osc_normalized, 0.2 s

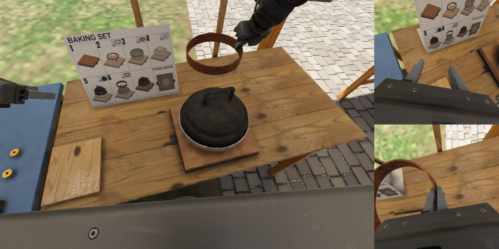R 707 -255 237, 52 13 -85, 20 -98 -3, 5. L 491 414 246, 58 -27 -77, -42 -91 0, 60. Base. Camera 120 -5 606, 53 -4 -85, -7 -100 0

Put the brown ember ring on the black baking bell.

[-0.103, 0.051, 0.267, 0.017, 0.010, 0.170, 1.00, 0.000, 0.000, 0.000, 0.000, 0.000, 0.000, -0.10, 0.000, 0.000, 0.000]
